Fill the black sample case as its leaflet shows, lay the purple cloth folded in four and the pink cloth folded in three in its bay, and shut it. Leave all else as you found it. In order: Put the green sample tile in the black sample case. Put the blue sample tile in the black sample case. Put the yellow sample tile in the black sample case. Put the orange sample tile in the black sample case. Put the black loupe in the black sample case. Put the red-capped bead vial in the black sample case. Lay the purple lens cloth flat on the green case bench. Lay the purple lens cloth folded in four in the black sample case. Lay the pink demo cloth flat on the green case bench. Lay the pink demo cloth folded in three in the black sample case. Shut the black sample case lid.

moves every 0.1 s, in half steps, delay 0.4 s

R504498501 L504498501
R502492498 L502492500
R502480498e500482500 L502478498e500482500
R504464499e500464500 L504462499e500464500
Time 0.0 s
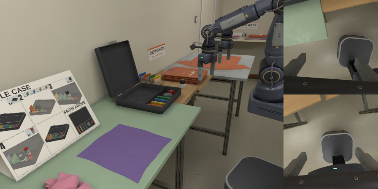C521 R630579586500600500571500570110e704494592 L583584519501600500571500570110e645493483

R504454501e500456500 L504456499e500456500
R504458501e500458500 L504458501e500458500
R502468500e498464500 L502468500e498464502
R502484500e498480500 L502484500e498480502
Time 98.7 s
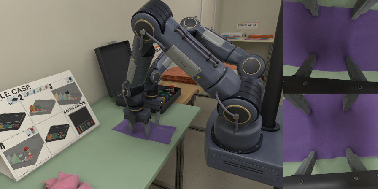C521 R506626476493599487411500546066e560521522 L495626454507599513589500454067e510505402

hold
hold
R502504500500500502497 L502502498500500500497
hold
hold
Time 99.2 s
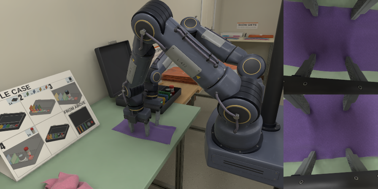C521 R506626476493599487411500546061e560521522 L495626454507599513589500454063e509505403

R502504500500500500490 L502502498500500500490
hold
hold
hold
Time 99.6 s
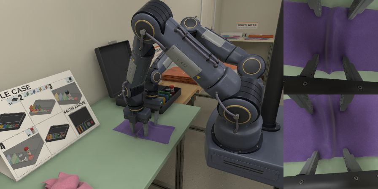C521 R506626476493599487411500546053e560521523 L495626454507599513589500454054e509505403

R500504500500500500490 L502502498500500500490
hold
R502504498500500500497 L502502498500500500497
hold
R502504498500498500490 L502502498500500500490
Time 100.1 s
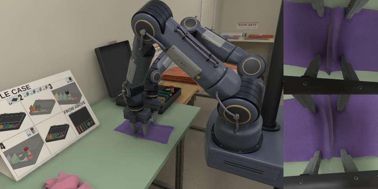C521 R506626476493599486411500546044e560521523 L495626454507599513589500454044e509505403

hold
R502504500500500500500
hold
R502504500500500500490 L502502500500500500490
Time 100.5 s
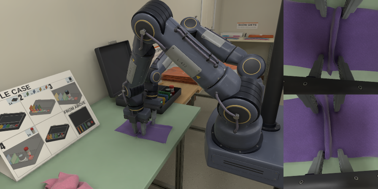C521 R506626476493599487411500546031e560521523 L495626454507599513589500454031e509505402

hold
R504504499 L502502498
hold
R502504500500500500494 L502502498500500500494
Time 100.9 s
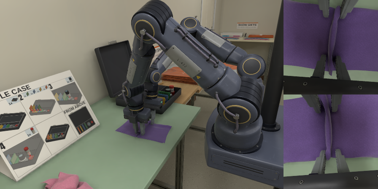C521 R506626476493599487411500546014e560521523 L495626454507599513589500454014e509505402

R502504500500500500494 L502502498500500500494
R502504500
hold
hold
hold
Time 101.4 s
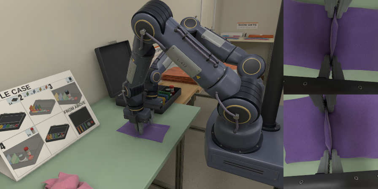C521 R506626476493599487411500546003e560521523 L495626454507599513589500454004e509505403

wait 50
R502480500 L502478500
R502454500 L502450500
R502428498e527470508 L502426498
R502416498 L504416499
R502410500 L504412501
R502412500 L502412502
R501410506 L503410507
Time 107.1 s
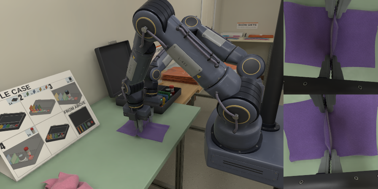C521 R506621476493599487411500546003e562519523 L495621454507599513589500454004e512502400

R500414516500500502500 L502414519500500502500
R501424543504502509500 L501424543504502509500
R503436568509502516500 L501436570508502518500
R504454587512502521500 L501454588512502521500
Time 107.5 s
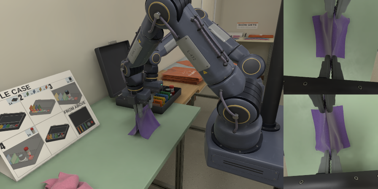C521 R506602476493599487411500546003e569510523 L495602454507599513589500454004e521494393

R501468598513502523500e564480524 L501468600513502523500
R496478603513502523500 L495476605513502523500
R493482605511502523500 L493480607513502523500
R488486604512502521500 L488486604511502523500
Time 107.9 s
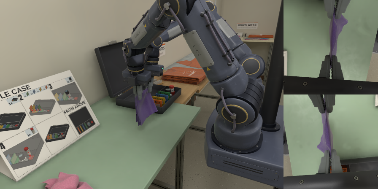C521 R506585485486598490412492546003e580502525 L495585463500599516588508454004e527490393

R484492603512500521500 L484492603512500521500
R477498604512500521500 L477500604512500519500
R476504601510500519500 L474504601510500519500
R474506599510500519500 L472504598510500521500
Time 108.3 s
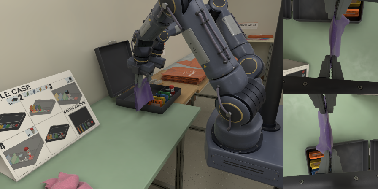C521 R505580507469595499415473546003e594498530 L493580486484595526584527454004e528490404

R473506603510500521500 L472506600512500521500
R472504598510500519500 L474506599512500519500
R471504602512502519500 L471506602512500519500
R472506598510502521500 L470506598512500521500
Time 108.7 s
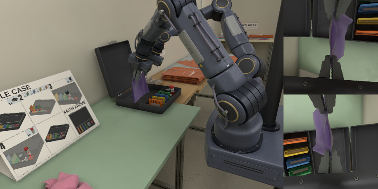C521 R500579530455589506421457543003e599500534 L489579509470590533579542456004e528495421

R473508594510500519500 L469508594510500519500
R472512582509500514500e492552537 L470514581509500514500
R471520567506500510500 L469522567506500511500
R469528559503500507500 L467530558505500507500
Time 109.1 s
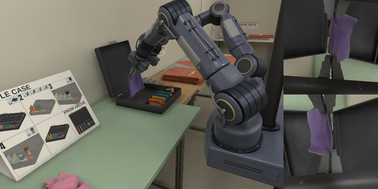C521 R494581553443581513428443539003e600506540 L483581532458582539572556460004e530504438

R470536551503500505500 L468538550503500505500
R485552532 L481554531
R502558509 L500562508
R529546488498500498500 L526548485498500498500
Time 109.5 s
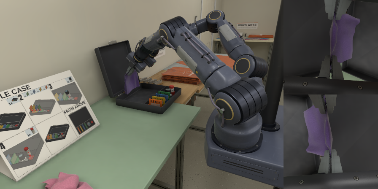C521 R487585572435574517434434536003e599516548 L476584550449574544565566463004e531519453

R552530470495500493500 L552530470498500491500
R565518463494502490500 L563516463496500489500
R566516461495500487500 L566518461492500488500
R559524466490500479500 L561524464490500481500
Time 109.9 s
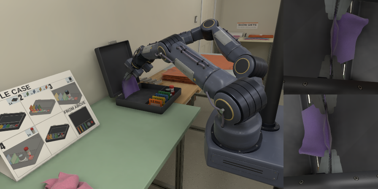C521 R484596580434573518435432535003e595526552 L472596559448573544564568464004e531534461

R556536467486500472500 L556536467486500472500
R552544468482500469500 L550546470483500468500
R547550471483500468500 L545552471483500468500
R540558476484500470500 L540558476484500470500
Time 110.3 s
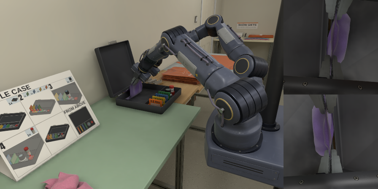C521 R496601573439578516431438538003e601520551 L485601552453578542569562462004e534524458

R533560479486500472500 L535558479484500470500
R526546485489500477500 L526548483489500477500
R519534488492500482523 L519536488491500484523
R510518492496500491500 L510516492496500491500
